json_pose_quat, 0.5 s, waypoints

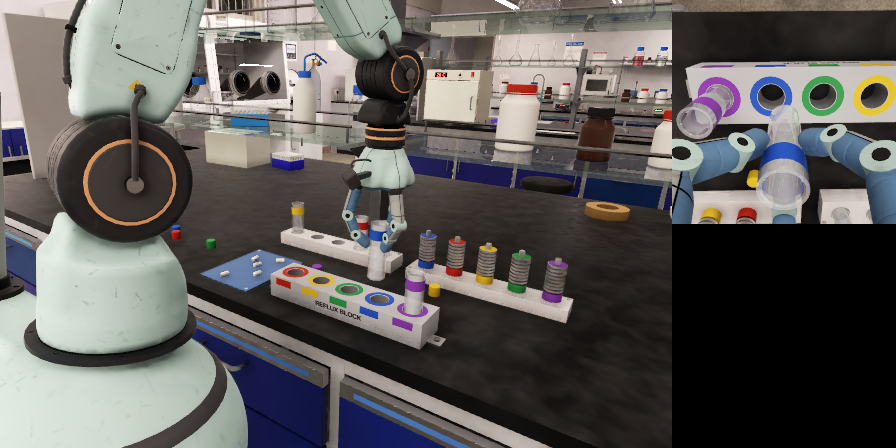R 319 -118 958, 0 1 -100, 52 86 1, 23, tips 0 -20 145, 17 10 145, -16 10 144. Base. Camera -284 -437 1205, 79 53 -31, 56 -83 2
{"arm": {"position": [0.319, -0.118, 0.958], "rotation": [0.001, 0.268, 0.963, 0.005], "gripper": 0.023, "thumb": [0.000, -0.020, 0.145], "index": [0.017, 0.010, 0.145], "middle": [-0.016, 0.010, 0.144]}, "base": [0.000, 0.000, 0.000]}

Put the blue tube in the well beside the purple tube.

{"arm": {"position": [0.309, -0.132, 0.941], "rotation": [0.000, 0.268, 0.963, 0.002], "gripper": 0.008, "thumb": [0.000, -0.011, 0.141], "index": [0.005, 0.003, 0.139], "middle": [-0.007, 0.003, 0.139]}}
